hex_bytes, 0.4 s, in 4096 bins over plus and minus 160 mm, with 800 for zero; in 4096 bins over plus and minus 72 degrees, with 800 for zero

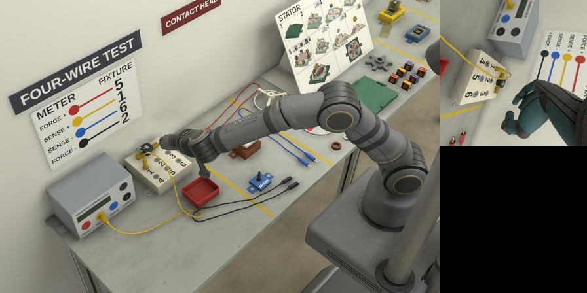R -118 987 961, 14 63 76, -99 7 13, 8, tips 15 25 90, 15 54 91, 6 36 62. Base. Camera 1130, 0 72 69, 100 1 0

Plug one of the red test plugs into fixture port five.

62A6B0B0197CAD8878E69800800800800800800800800800800800800
